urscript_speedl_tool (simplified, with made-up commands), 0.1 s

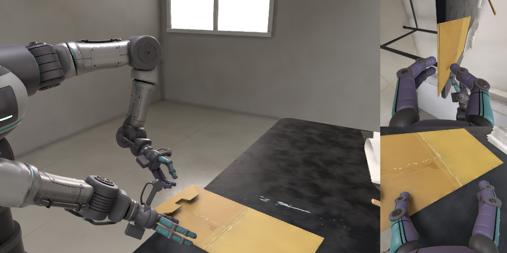R -17 404 532, 86 50 14, 31 -28 -91, 83, tips 0 -50 96, 8 49 97, -8 49 97. L -44 404 723, 66 41 -63, 29 -91 -28, 17, tips 0 14 95, 8 -15 96, -8 -15 96. Camera 428, 0 34 94, 100 0 0

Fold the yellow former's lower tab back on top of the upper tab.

right: speedl(in_tool([0.000, 0.000, 0.000, 0.00, 0.00, 0.00]), a=5)
right: rq_move(0)
right: set_thumb([0.000, 0.000, 0.000])
right: set_index([0.000, 0.000, 0.000])
right: set_middle([0.000, 0.000, 0.000])
left: speedl(in_tool([0.003, -0.020, 0.051, -0.25, 0.00, 0.00]), a=5)
left: rq_move(196)
left: set_thumb([0.000, 0.069, 0.028])
left: set_index([0.000, -0.055, 0.023])
left: set_middle([0.000, -0.057, 0.022])
